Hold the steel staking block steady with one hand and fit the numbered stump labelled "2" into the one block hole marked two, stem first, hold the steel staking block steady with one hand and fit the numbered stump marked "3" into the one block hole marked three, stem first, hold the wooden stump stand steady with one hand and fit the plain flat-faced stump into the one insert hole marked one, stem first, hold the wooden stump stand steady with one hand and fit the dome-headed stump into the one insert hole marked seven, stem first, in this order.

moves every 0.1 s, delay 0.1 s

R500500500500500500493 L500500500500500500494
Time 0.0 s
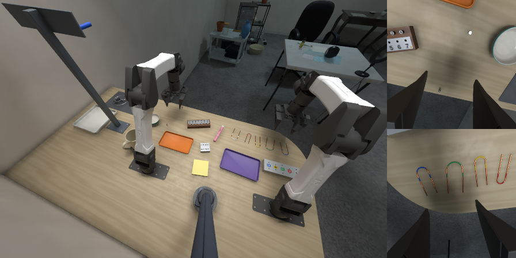C554 R610632342498600498405499530075 L469633386501600499404501530075

R496500502503497498500 L503501499501499499500
R490501505508492494490 L509501497502497498485
R475501504514484490500 L513503495502495498500
R456499501518476486490 L517503493503495498478
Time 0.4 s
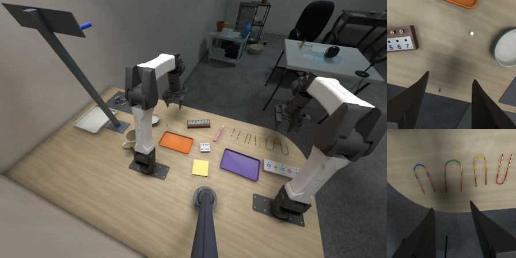C554 R605633343505600507402503520058 L472634385502600500404502526060

R444499495519471485500 L519503492503495497500
R442501489518471485489 L520503491502495497487
R444504485515474486500 L521505490502494497500
R443505486514474487490 L522507489502494497487
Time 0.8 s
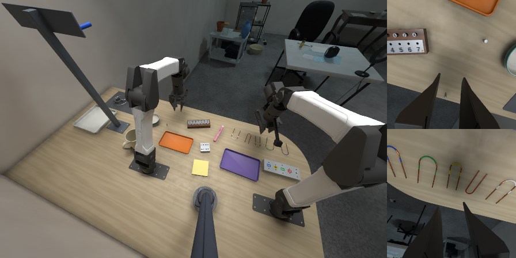C554 R582634341515593534403521485037 L478637382503600501402503520036

R442505487515473487500 L522508488502494497500
R443504486515473488489 L522508489502494497491
R442506486514473487500 L522508488502494497500
R444511488513473486500 L522507488501494497500
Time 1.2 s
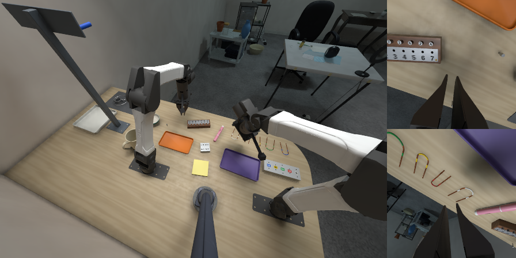C554 R558637336513582556419541458016 L486642377505600502401504512014

R444514487513472486500 L522506488501494498500
R444515486513471486500 L521506488501494498500
R442514484513471486500 L519506489501495498500
R441512483513471486500 L517505490501496498500
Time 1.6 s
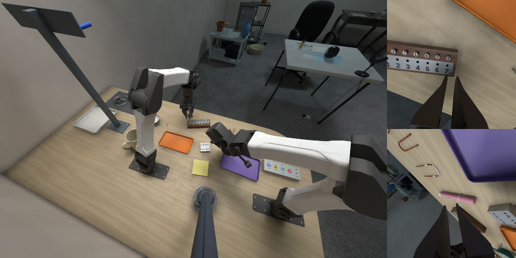C554 R535640331500569573448562442016 L493646373505600502400505505014

R442512482513471486500 L515505491501497498500
R447513482512473487500 L513506492501497499500
R458514483509477488500 L510506493500497499500
R473515485505484489500 L508506494500498500500
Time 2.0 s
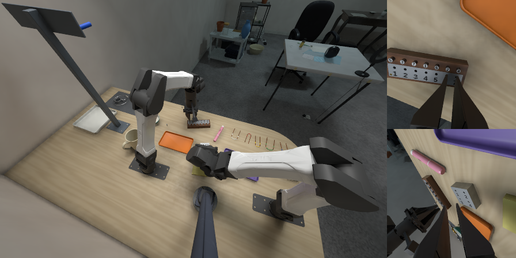C554 R513644324483558580481577439016 L497648370505600502400505501014

R486513489502490492500 L505505495
L503504496500500500500
R498505498501498498500
hold
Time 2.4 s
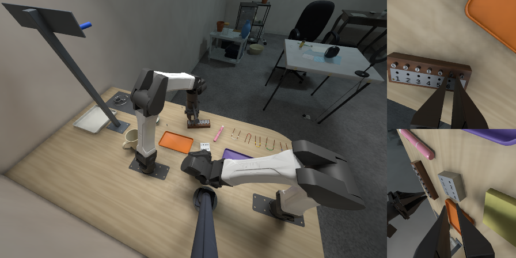C554 R510646322479558579491579440016 L498649368505600501400505500014

R500504499
R498508502500499500500 L501503500499497500500
R493514507499499503500 L502505500498494501500
R491518508499498504500 L502507499498493502500
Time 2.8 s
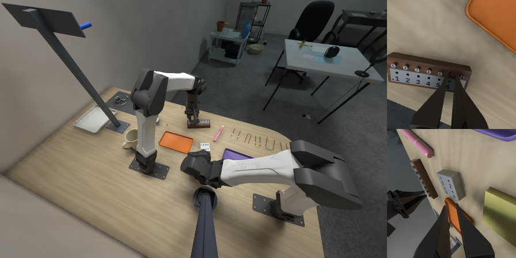C554 R508648323477557579489579440016 L499649368505600501400505497014

R495518507 L500509500497495502500
R499517504499500499500 L499509500
R502517503 L500507499498499501497
R504516502499500498500 L500504499499500501500
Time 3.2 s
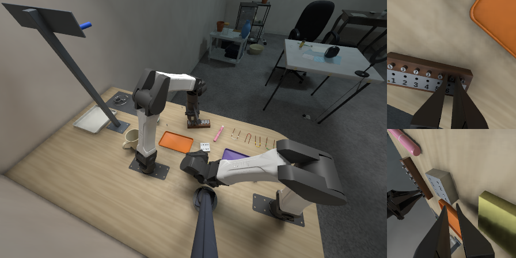C554 R507653325476557578488578439016 L498651368504600499400503493011

R504514502499500498500 L500503500499500501497
R506513500498500497500 L499503501
R509515498496500495497 L500503500499500500497
R510516497495500494500
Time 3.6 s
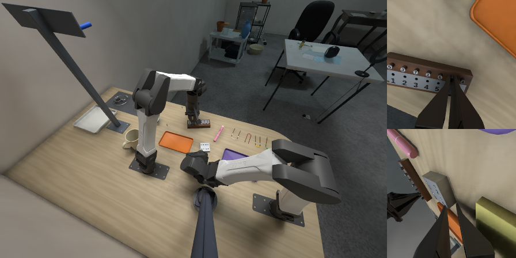C554 R507653325476556579488579440013 L498651368503600499400503494006

R511519496494499494497
R512519496 L500503499499500501507
hold
hold
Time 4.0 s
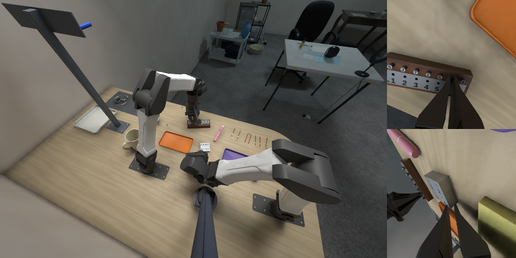C554 R507653326476556579488579440010 L498651368503600499400503494006

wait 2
R512520495493499494503 L498495499500500500500
L497487499
R511519495494500494497 L498482499
L500478498
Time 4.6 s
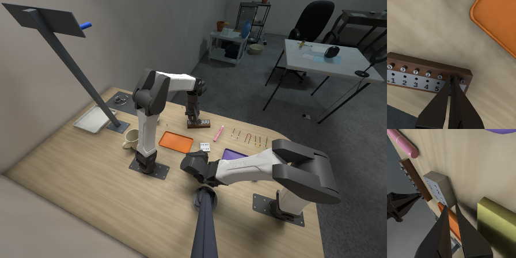C554 R507653325476557579488579440014 L498650368503600498400503494006

R511520495 L506480486500497499500
L513483472500493498500
L523490459501493497500
L528498451501494497500
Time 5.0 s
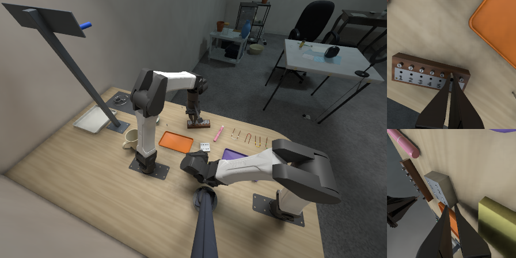C554 R507653326476556579488579440011 L502645362504600499401504488006

R511520495494499494503 L530503447500494497500
L528503447499495498500
L526501448499496498500
L524501452499498498500
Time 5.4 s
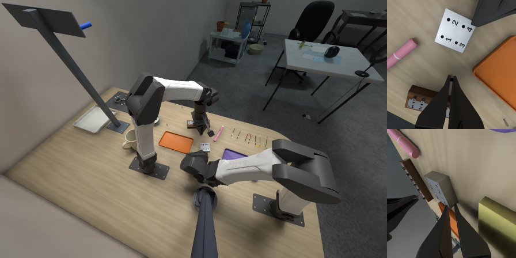C554 R507653326476556579488579440011 L513646341505600498402505481006

R511520495494499494503 L517503461499500499500
R511519495494500494497 L509506472499501500500
L504504484499501500500
hold
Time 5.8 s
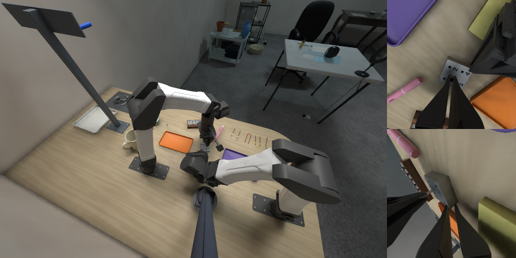C554 R507653326476556579488579440011 L518649328504600497402504481006

hold
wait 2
R511520495494499494497 L505496499499492498500
L507493500499486498500
L506495499499488499500
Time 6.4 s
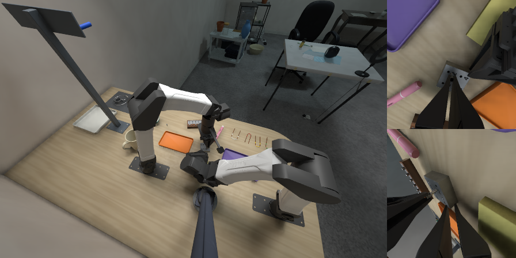C554 R506653326476556579488579441007 L519648327505600496403504476006

L503498499499495499500
hold
L501498498
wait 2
L500501499499499501500
L499504499499498502500
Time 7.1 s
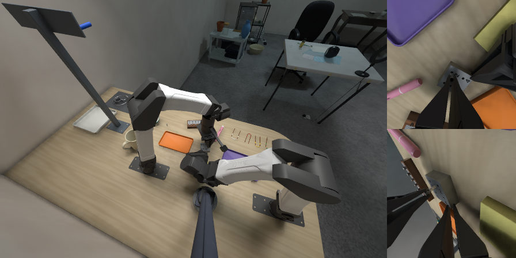C554 R507653326476556580488580441007 L520648327505600496405503469006

L499506500
L498507500498499502500
L497509498498500503500
L497509498498499504500
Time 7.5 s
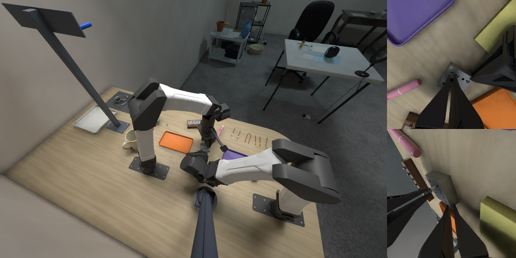C554 R507653326476556580488580441007 L520649327504600496405502468006

hold
hold
L498506500499500502500
hold
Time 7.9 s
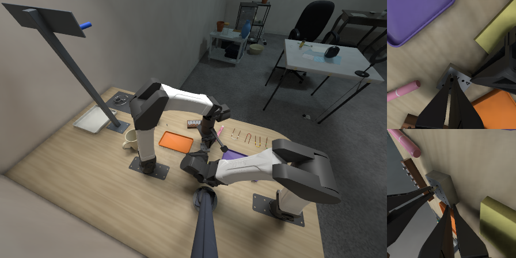C554 R507653326476556580488580441007 L520650327503600495405501467006

hold
L499503500500500499509
L500502501500500496500
L496509501501500498500
L493513502501500502500
L493510502500500503509
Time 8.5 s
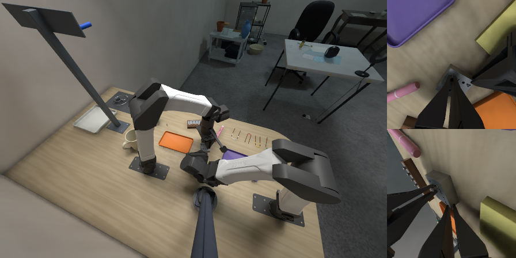C554 R507653326476556580488580441007 L520652328505600496406503467007

L493509501
hold
hold
L496505500500500502510
L498502499500500501506
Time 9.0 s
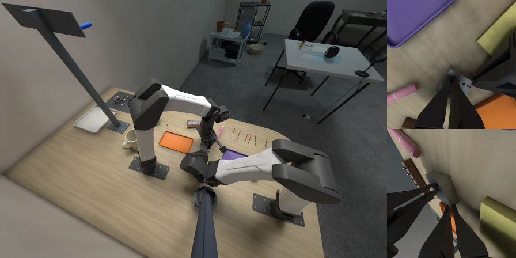C554 R507653326476556580488580441007 L520652327505600495406503467016

hold
L498502500500500501500
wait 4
L498491499
L497481500500501501500
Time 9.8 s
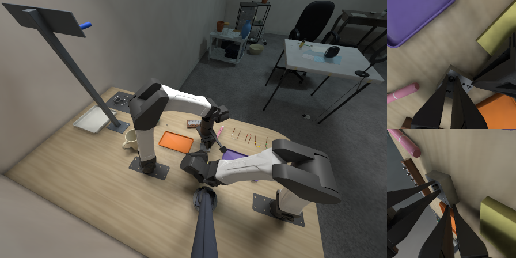C554 R507653326476556580488580441007 L519652327504600495405502467012

L498481512501504500500
L498487525502508499500
L498494542503510498500
L496500553503510499500
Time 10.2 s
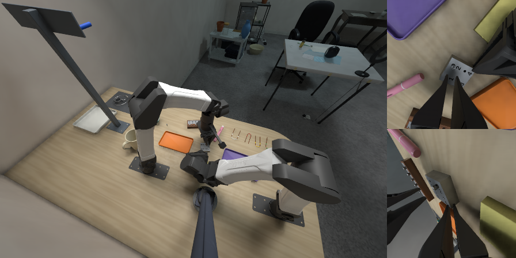C554 R507653326476556580488580441007 L519647335506600497403505476012

L493504557502509500500
L493505556501508501500
L495504554501507500500
L497502548501506499500
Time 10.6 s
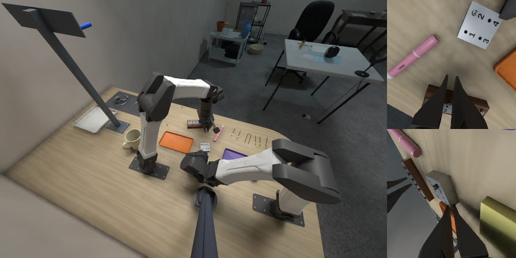C554 R507653326476556580488580441007 L517648358507600499401507487012

L498501539
L500502529499501499500
L500502516
L499502505
